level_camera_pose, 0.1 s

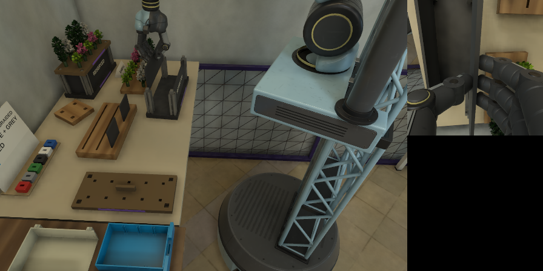R -197 516 981, -8 100 0, -99 -8 11, 0, tips 0 -14 175, 30 10 177, 0 9 178, -30 9 178. Base. Camera 1521, 0 70 71, 100 0 0
R451629495492600500401492511000t500500500i500500500m500500500r500500500 B500500500

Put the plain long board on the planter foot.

R451631495492600500401492512000t500517491i500492496m500490496r500492496
